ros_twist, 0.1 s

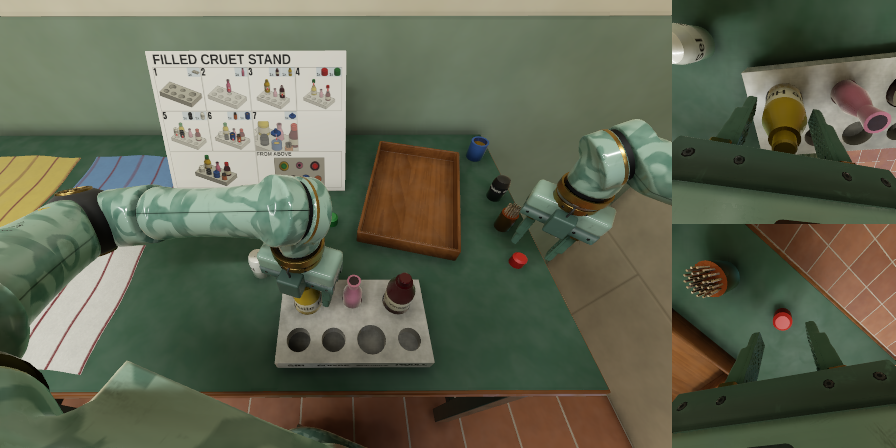R 567 -223 872, 0 0 -100, -33 -94 0, 51. L 339 143 872, 0 0 -100, 1 -100 0, 62. Base. Head 19 52. Camera 150 25 1333, 58 20 -79, 33 -94 0

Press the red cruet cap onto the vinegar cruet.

right_twist: {linear: {x: 0.000, y: 0.000, z: 0.000}, angular: {x: 0.00, y: 0.00, z: 0.00}}
right_gripper: {position: 0.051}
left_twist: {linear: {x: 0.003, y: 0.000, z: 0.146}, angular: {x: 0.00, y: 0.00, z: 0.00}}
left_gripper: {position: 0.062}
cmd_vel: {linear: {x: 0.000, y: 0.000}, angular: {z: 0.00}}
head: {pan: 0.00, tilt: 0.00}
